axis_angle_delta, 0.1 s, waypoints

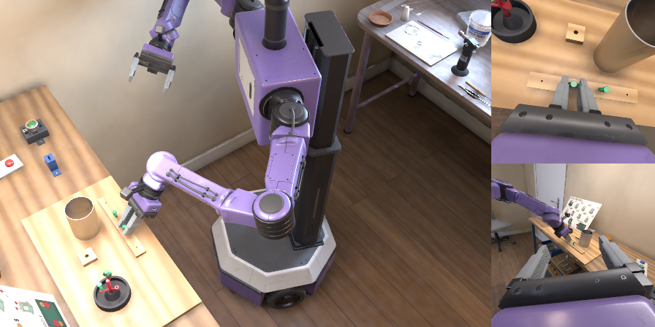R 412 -28 1109, 35 94 -7, 89 -30 35, 94. L 537 327 921, 59 25 -77, 39 -92 1, 20. Base. Camera 420 1201 2181, -15 -62 -77, -97 22 1

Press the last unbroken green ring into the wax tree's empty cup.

right position: 0.0 0.0 0.0
left position: 0.0 0.0 0.4; rotation: 0.89 -0.34 -0.31 0.5; gripper: 1.5
base: 0.0 0.0 0.0
